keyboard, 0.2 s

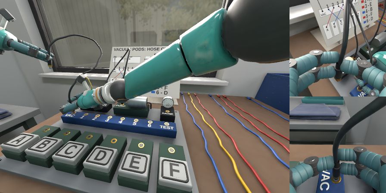R -290 172 330, -93 30 19, 18 -7 98, 2, tips 0 -12 129, 12 6 129, -12 9 131. L -343 13 384, 66 50 55, 65 -1 -76, 2, tips 0 12 129, 12 -5 132, -12 -9 131. Base. Head 0 23. Camera 252, 0 39 92, 100 0 0

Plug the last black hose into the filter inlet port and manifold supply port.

R> x2 L> x2
